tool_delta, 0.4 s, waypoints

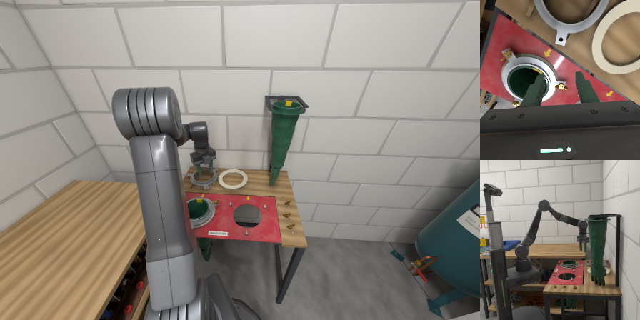R -173 505 633, 0 100 -1, 82 1 58, 48. Camera 659, 0 56 83, 100 0 0

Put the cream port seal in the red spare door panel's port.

R522601547500501499500
